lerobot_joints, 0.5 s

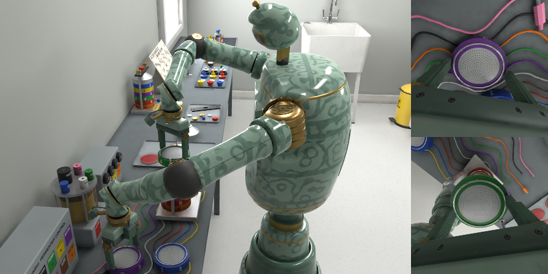R joints 112 9 -108 100 129 -86 56, 401 17 243, 0 1 -100, 83 -56 -1, 96. L joints 85 43 -113 77 109 -72 33, 510 313 42, -2 2 -100, -39 -92 -1, 105. Torso joints 370. Base. Camera 153 1244 920, 10 -89 -45, -99 -11 -1
{"right_j1.pos": 112.1, "right_j2.pos": 8.5, "right_j3.pos": -107.9, "right_j4.pos": 99.9, "right_j5.pos": 129.3, "right_j6.pos": -85.5, "right_j7.pos": 55.5, "right_grip.pos": 88, "left_j1.pos": 85.4, "left_j2.pos": 42.5, "left_j3.pos": -112.6, "left_j4.pos": 77.0, "left_j5.pos": 109.0, "left_j6.pos": -72.1, "left_j7.pos": 33.2, "left_grip.pos": 96, "t1.pos": 370.2, "forward.pos": 0.0, "left.pos": 0.0, "turn_left.pos": 0.0}

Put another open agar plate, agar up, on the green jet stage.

{"right_j1.pos": 100.0, "right_j2.pos": 6.4, "right_j3.pos": -113.7, "right_j4.pos": 96.5, "right_j5.pos": 114.2, "right_j6.pos": -77.8, "right_j7.pos": 55.4, "right_grip.pos": 80, "left_j1.pos": 84.8, "left_j2.pos": 42.3, "left_j3.pos": -112.7, "left_j4.pos": 76.6, "left_j5.pos": 108.4, "left_j6.pos": -71.3, "left_j7.pos": 33.0, "left_grip.pos": 96, "t1.pos": 370.2, "forward.pos": 0.0, "left.pos": 0.0, "turn_left.pos": 0.0}
